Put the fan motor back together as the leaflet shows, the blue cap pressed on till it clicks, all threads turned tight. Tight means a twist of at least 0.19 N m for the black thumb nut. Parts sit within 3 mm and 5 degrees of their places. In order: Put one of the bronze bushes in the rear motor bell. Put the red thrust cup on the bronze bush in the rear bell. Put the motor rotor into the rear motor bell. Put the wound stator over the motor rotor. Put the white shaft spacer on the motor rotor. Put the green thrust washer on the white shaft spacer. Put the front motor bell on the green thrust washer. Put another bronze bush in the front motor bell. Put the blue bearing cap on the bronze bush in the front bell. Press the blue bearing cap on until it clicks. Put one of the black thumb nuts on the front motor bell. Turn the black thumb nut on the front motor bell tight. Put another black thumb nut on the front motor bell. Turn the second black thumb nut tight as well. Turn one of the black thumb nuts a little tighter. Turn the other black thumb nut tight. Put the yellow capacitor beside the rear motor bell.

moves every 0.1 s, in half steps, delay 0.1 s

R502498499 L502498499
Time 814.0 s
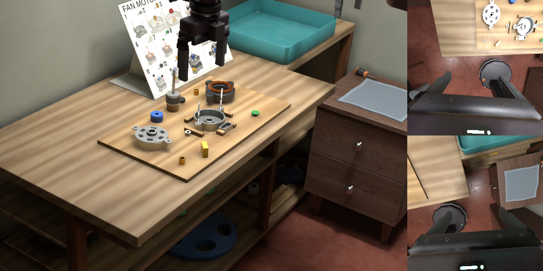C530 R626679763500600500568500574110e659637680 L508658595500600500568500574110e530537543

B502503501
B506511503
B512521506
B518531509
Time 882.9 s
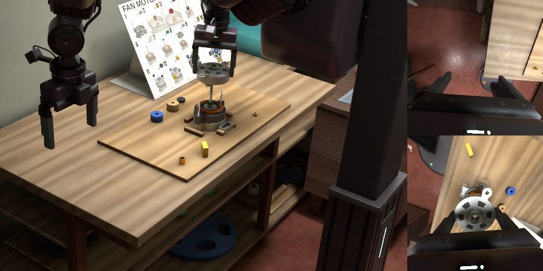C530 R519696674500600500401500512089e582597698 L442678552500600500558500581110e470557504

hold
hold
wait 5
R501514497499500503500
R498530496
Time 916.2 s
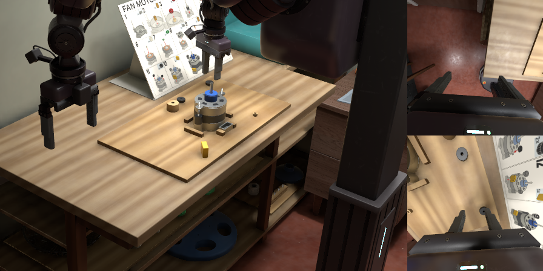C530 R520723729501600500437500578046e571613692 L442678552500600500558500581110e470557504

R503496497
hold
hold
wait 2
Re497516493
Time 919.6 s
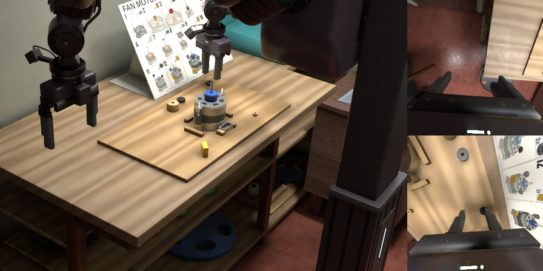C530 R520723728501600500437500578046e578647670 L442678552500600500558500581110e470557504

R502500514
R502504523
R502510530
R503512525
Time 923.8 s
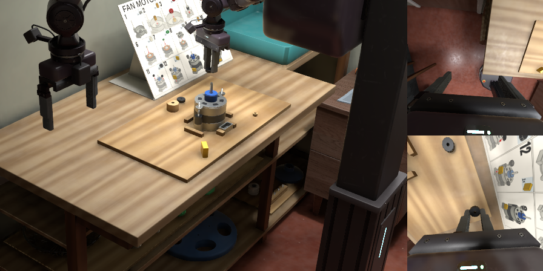C530 R520723737500600500437500578023e570626677 L443667552500600500558500581110e470546504

hold
hold
R499490487500494500500
R490482478500482500500
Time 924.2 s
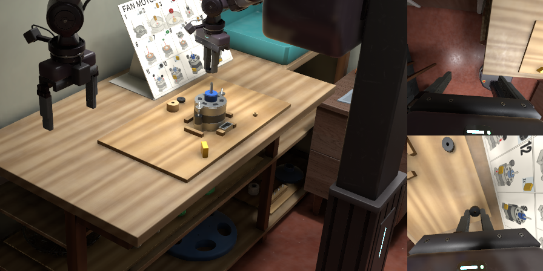C530 R520722737500600500437501577023e570627677 L442667552500600500558500581110e470546504

R477478464500462500500
R465476452500442500500
R457478438498424501500
R452480427498412501500
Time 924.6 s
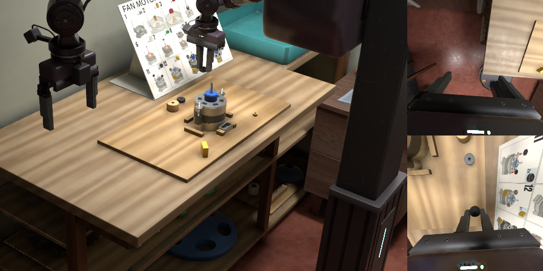C530 R513718729501600500414500551023e571630675 L443667552500600500558500581110e470546504

R451482419500408500500
R454482413500408500500
R465480406498406501500
R476480403498404501500
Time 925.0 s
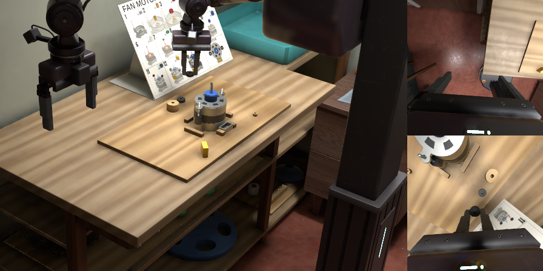C530 R503715713501600501400501491023e570632672 L442667552500600500558500581110e470546504

R491482401498404501500
R501482405497408499500e508518483
R511486427497430499500
R513490450498454501500
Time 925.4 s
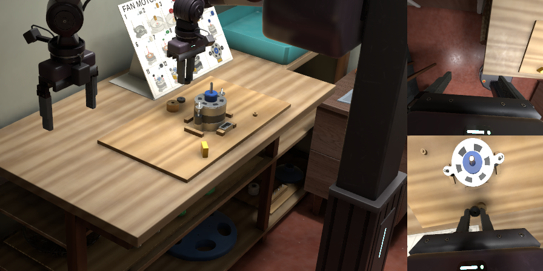C530 R500711690500600500438500422023e572636668 L442667552500600500558500581110e470546504

R510492465500464500500e508492512
R511492466500466500500e506472539
R515492465500466500500e508464547
R524490450497448499500e512466543
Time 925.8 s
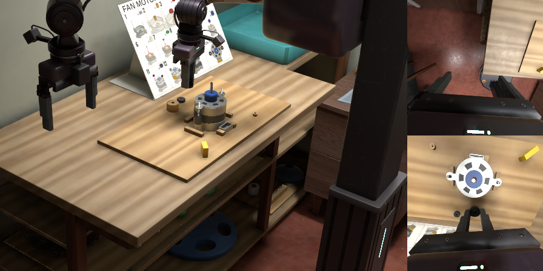C530 R502709681500600501463501407023e575635671 L442667552500600500558500581110e470546504

R529488432498424501500e512462543
R533492431500424500500e507458541
R530496440499436498500e499462533
R521500458497458499500e496474520
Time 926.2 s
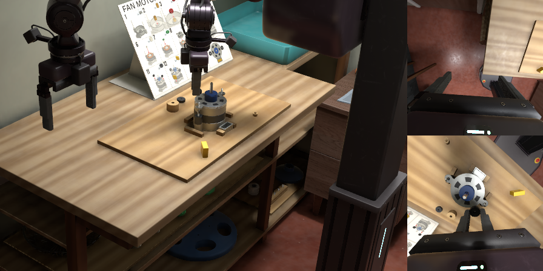C530 R508708667500600501514501401023e579627681 L442667552500600500558500581110e470546504

R512502473498480501500e495486509
R508502488500492500500
R505500496
hold
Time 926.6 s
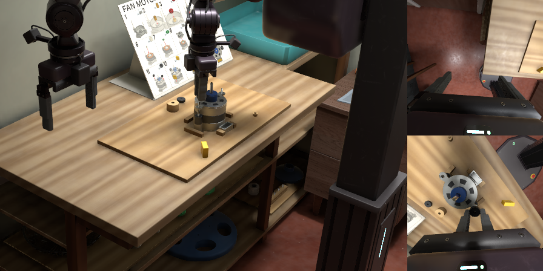C530 R510708662501600500529500404023e579623683 L442667552500600500558500581110e470546504

hold
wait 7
R502500504
R502502504
hold
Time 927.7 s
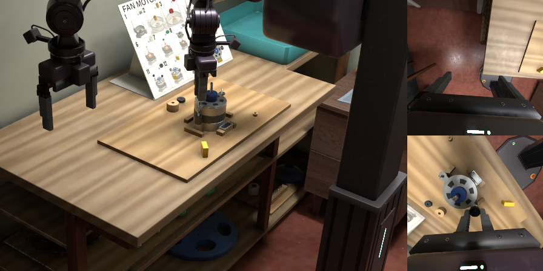C530 R510708662501600500529500404023e579623683 L442667552500600500558500581110e470546504

hold
R499500498
R496502500e487492501
R496506500e485488505
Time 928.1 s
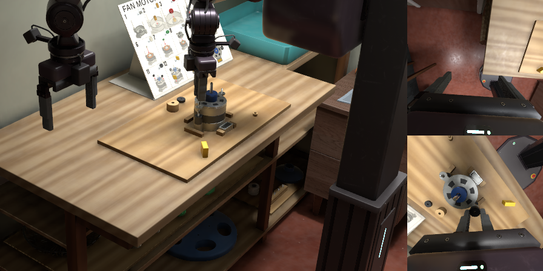C530 R510709662501600500529500404023e579623683 L442667552500600500558500581110e470546504

R497508499e488492503
R500510500
R503512501
R504514500
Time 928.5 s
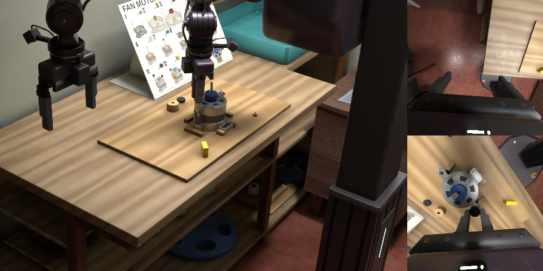C530 R509710662501600500529500404023e576622684 L442667552500600500558500581110e470546504

R504520500
hold
hold
L501498502
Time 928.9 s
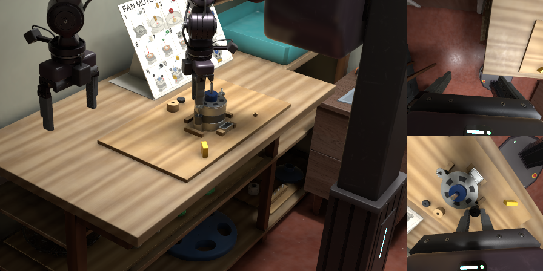C530 R509712662501600500529500404023e576622683 L443667552500600500558500581110e470546504

hold
hold
hold
hold
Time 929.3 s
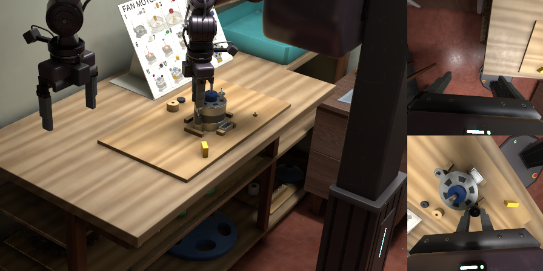C530 R509713662501600500529500404023e576623683 L442667552500600500558500581110e470546504

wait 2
R502498504501546502500
R500498504501592502500
R501498506500606500500
R502498505500606500500
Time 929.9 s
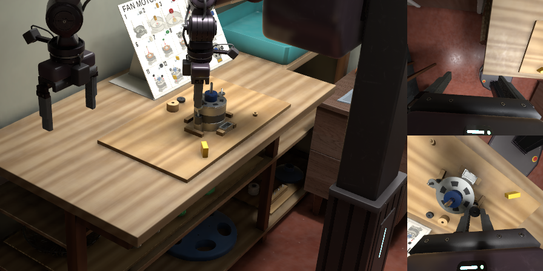C530 R509713662501600500495500400023e578624682 L442667552500600500558500581110e470546504

R504498505500608500500e505510491
R506498504500608500500e503504497
R506498504502608499500e500500500
R508498503502606499500e500500500
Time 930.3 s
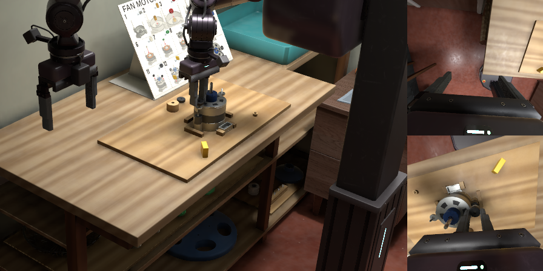C530 R509713663500600499423500436023e579627681 L442667552500600500558500581110e470546504

R508498503500606500500e499496503
R507498501500608500500
R509498500502608499500e498500501
R508498499502608499500e495496504
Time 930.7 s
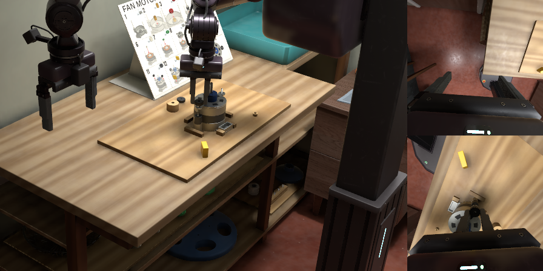C530 R510713664500600499401500513023e581627681 L442667552500600500558500581110e470546504

R508498499500608500500e496496502
R507498497500606500500e496496502
R507498497500606500500e495500498
R505498498500608500500e495502498
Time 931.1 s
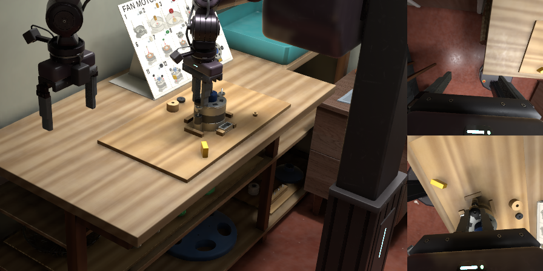C530 R511713663500600500442500581023e581626682 L442667552500600500558500581110e470546504

R505498496500608500500e494502496
R505498496500608500500e491498500
R503498497500608500500
R503498497500606500500e492500497
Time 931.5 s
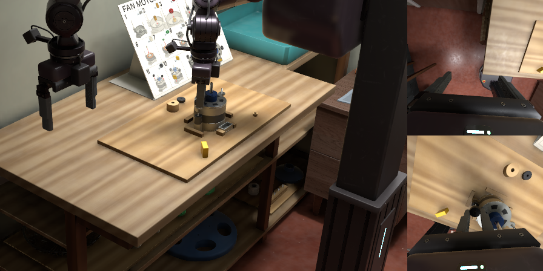C530 R511713662500600500521500598023e581626681 L442667552500600500558500581110e470546504

R501498497500606500500
R501498497500604500500
R501498497500584500500e495512489
R502498499500562500500
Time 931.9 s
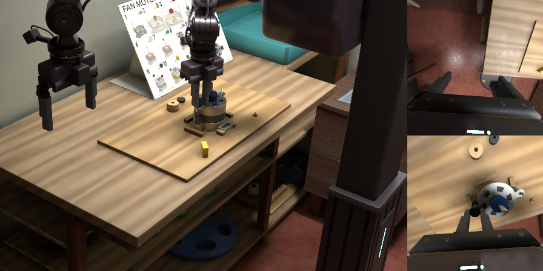C530 R511713661500600500585500553023e581629680 L442667552500600500558500581110e470546504

R502498499500552500500
R499496498500548500500e502530471
R502498499500534500500e505536463
hold
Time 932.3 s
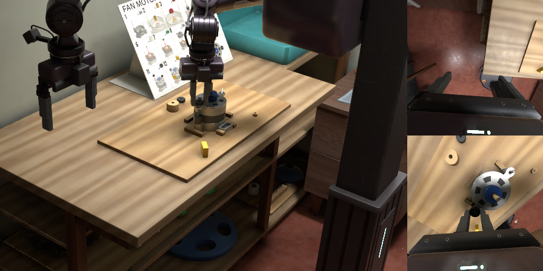C530 R510713661500600500599500512023e582632676 L442667552500600500558500581110e470546504

hold
hold
R503498501500500500510
R503498501500500500508
hold
